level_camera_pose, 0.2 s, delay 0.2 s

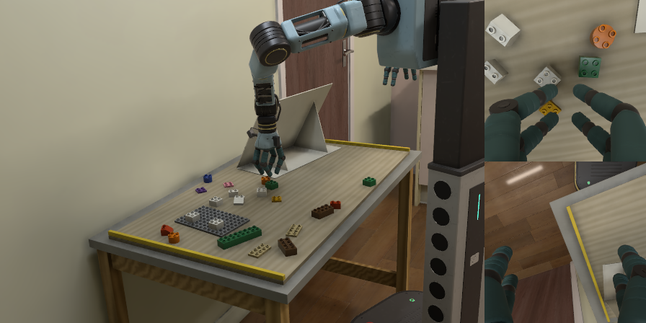R 579 417 2079, 0 100 0, -79 0 -61, 112, tips 19 -66 131, 19 66 131, -19 66 131, -19 -66 131. L 48 611 1685, 0 100 -1, 74 1 67, 16, tips 19 16 131, 19 -16 131, -19 -15 131, -19 16 131. Base. Camera 1465, -2 32 95, 100 7 0
R645604770500600500421500439112t500500500i500500500m500500500r500500500 L512653671500600499574501567016t500500500i500500500m500500500r500500500 B500500500

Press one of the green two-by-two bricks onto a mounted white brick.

L517657680500600500577500564015r500501500
